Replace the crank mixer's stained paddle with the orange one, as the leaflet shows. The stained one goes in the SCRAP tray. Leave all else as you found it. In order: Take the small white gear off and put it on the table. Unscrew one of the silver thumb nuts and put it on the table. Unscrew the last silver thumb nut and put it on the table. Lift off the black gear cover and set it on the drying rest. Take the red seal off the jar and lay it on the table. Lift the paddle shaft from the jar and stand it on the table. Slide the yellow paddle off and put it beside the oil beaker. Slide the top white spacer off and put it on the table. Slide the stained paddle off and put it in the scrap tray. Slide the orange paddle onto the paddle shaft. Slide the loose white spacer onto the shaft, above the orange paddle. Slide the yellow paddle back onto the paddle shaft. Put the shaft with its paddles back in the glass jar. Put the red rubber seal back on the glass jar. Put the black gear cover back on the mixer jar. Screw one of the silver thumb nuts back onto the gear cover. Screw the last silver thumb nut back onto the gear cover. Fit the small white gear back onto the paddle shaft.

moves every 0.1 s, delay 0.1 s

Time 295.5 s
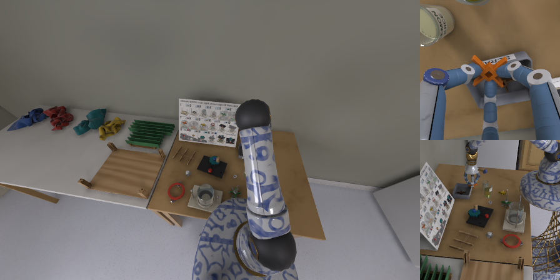C551 R564683371500600500442500582019t500480646i515509645m488508644e529565323

R503500504 B497502500
R503499504 B495503500
R504500505 B494503500
R505500506 B493504500
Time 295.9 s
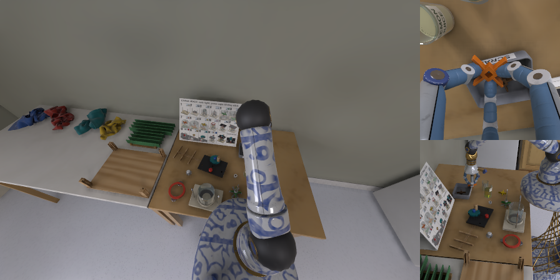C551 R566683373500600500442500582018t500480646i515509645m488508644e530566324

R506500508t500510496i492490495m504496498 B492505501
R507500509 B490505501
R507499510 B489506500
R508500510 B489507500
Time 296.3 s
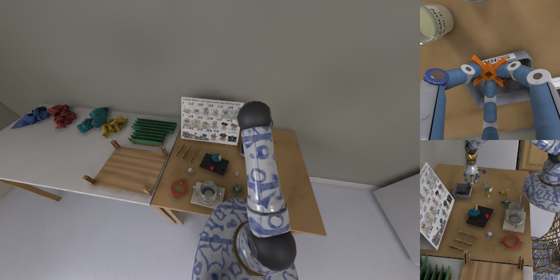C551 R568683377500600500442500582019t500479646i515508645m488508644e532569326

R508500511 B488507500
R510500512 B487507501
R510499512 B486507501
R509499513 B486508500
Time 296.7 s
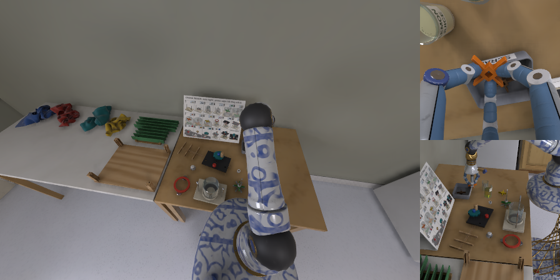C551 R572683382500600500442500582019t500479646i515508645m488508644e535572329

R510500513 B486508500
R511500514 B486508501
R511500514 B485508501
R510500513e505512506 B485509500
